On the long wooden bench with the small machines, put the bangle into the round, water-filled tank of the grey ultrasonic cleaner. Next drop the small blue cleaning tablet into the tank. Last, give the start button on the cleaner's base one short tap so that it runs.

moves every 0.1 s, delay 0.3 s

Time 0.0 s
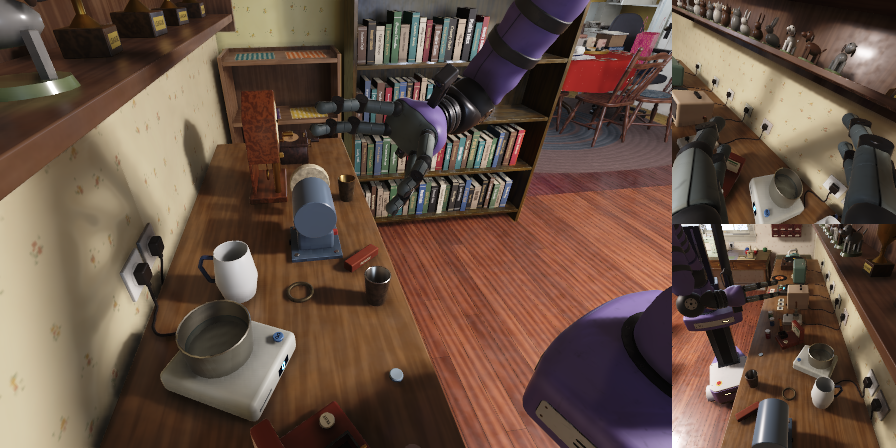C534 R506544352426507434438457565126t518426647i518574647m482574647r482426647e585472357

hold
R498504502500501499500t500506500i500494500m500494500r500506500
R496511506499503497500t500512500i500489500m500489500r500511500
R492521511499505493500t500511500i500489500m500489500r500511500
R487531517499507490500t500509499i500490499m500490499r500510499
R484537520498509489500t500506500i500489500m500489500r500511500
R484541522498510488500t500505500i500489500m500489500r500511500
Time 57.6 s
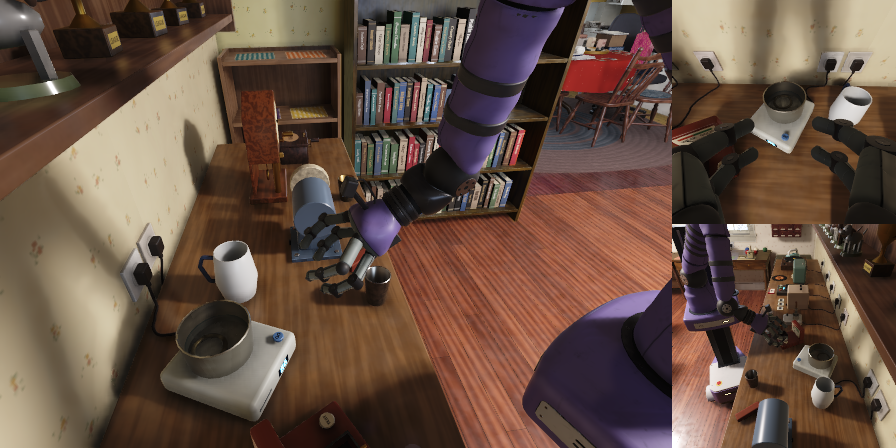C534 R490591356419557485481500598060t518462638i518538639m482538639r482462639e553479336

hold
hold
hold
hold
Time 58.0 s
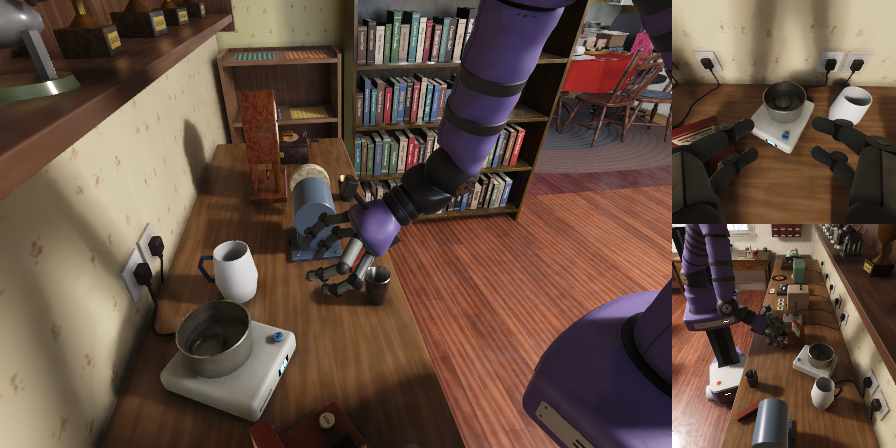C534 R490591356419557485481500598060t518462638i518538639m482538639r482462639e553479336

done
